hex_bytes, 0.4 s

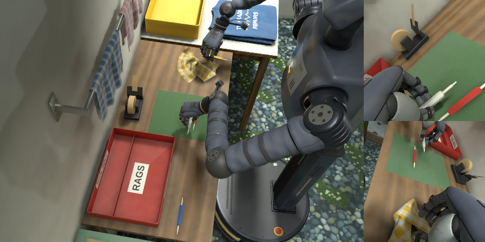R 189 1222 1161, 1 100 0, -57 0 -82, 25, tips 15 27 125, 21 67 126, 4 67 126, -12 68 122, -28 69 109. L 78 1254 828, 0 100 0, 95 0 -31, 8, tips 15 -34 125, 21 -58 125, 4 -56 126, -12 -53 122, -28 -53 109. Base. Camera 2099, 3 84 54, 100 -3 0

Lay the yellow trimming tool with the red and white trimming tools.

7855558C07F97FE504BC38008008008008008008008008008008008008008008009D275E8DA800800800FFF800800800800800800800800800800800800800800800800800800
